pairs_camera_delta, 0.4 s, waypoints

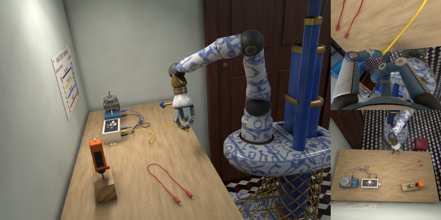R 93 77 1165, 17 99 4, 69 -15 71, 11, tips 0 -19 138, -18 -10 95, 1 1 142. Base. Camera 664, -10 -92 -39

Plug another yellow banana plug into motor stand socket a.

position x=-32 y=-30 z=+35 rotation rx=+4.1 ry=-28.9 rz=+5.3 grip=+2 thumb thumb_x=+0 thumb_y=+9 thumb_z=-5 index index_x=+0 index_y=+0 index_z=+1 middle middle_x=+2 middle_y=-14 middle_z=-6 | base forward=+0 left=+0 turn_left=+0.0
